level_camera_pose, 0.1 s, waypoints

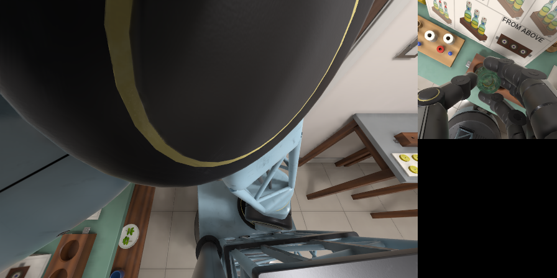R -480 442 -208, -40 90 -16, -43 -2 90, 30, tips 0 -27 176, 30 2 177, 0 27 179, -30 -5 175. Base. Head -5 58. Camera 672, 0 85 53, 100 0 0
R380610198460590484457498590030t500500500i500500500m500500500r500500500 B500500500 E500500

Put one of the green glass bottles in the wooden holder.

R378611194460590484457498590016t500511496i500499499m500484494
